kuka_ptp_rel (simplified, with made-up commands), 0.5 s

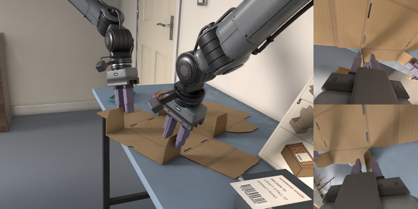R joints 1 43 -80 96 -4 -34 85, 143 -121 63, 12 33 -94, 6 -94 -32, 30. L joints 9 37 -72 91 -34 -36 106, 171 106 65, -8 -28 -96, 5 -96 28, 26. Torso joints 700. Base. Camera -364 -551 382, 67 66 -33, 71 -70 5

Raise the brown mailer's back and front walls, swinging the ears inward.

R: PTP_REL {A1 -5.61, A2 -7.15, A3 -9.47, A4 -6.71, A5 39.74, A6 0.16, A7 -23.08}
L: PTP_REL {A1 15.16, A2 -19.33, A3 5.62, A4 -30.63, A5 -29.99, A6 -1.40, A7 8.77}
L: GRIP(30.4)
